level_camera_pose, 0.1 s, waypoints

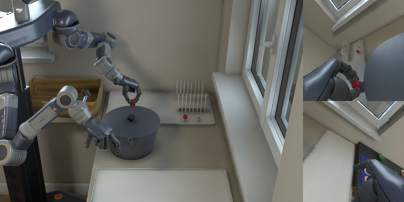R -172 950 1247, 0 100 0, 96 0 -26, 96, tips 15 -13 123, 24 106 124, 6 106 125, -10 40 66, -21 39 60. L -83 1043 1747, 7 100 1, -94 7 -34, 13, tips 15 -32 124, 24 -60 125, 7 -60 125, -10 -43 56, -22 -42 51. Base. Camera 1206, 0 51 86, 100 -1 0
R457737562500600500596500474096t500500500i500500500m500500500r500500500l500500500 L479761687507600501406507466013t500500500i500500500m500500500r500500500l500500500 B500500500

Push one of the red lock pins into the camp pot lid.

R457737562500600500596500473096 L479764687507600501406507466001t502475491i498508497m499513494l501500500
